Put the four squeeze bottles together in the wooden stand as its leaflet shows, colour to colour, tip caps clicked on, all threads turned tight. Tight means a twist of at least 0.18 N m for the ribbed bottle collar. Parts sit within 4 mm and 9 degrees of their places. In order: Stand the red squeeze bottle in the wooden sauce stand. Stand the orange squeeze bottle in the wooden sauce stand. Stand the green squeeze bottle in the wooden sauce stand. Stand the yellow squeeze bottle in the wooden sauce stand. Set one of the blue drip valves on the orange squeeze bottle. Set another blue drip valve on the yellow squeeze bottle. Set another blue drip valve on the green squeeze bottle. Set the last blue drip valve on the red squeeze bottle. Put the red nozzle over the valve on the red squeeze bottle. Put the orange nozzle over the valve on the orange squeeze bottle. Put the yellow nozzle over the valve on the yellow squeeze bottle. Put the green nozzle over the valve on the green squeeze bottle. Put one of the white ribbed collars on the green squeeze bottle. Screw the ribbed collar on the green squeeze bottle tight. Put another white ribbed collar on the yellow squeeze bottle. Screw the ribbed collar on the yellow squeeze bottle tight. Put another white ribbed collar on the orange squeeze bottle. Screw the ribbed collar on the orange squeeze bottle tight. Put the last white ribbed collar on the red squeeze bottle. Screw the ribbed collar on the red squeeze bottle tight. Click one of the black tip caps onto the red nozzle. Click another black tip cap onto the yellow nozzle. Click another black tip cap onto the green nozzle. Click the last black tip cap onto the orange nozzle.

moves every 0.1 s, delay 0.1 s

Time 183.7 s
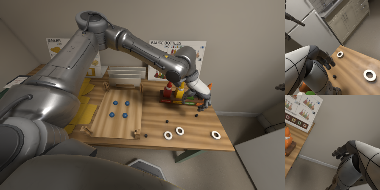C549 R641575306500600500534500594103t509490633i525612635m506613635r489613631e645527196 L556603312500600501407499536059t512487634i526411636m507411636r489457571e452535352

L481533465500483500500
L485536471500484499500
L491536480500487499500
L494533489500491499500
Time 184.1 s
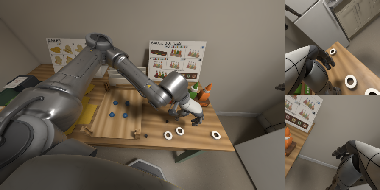C549 R641575306500600500534500594103t509490633i525612635m506613635r489613631e645527196 L549618298500600500401500511059t512487634i526411636m507411636r489457571e452557353

L497527495500496500500
L498519498500498500500
hold
hold
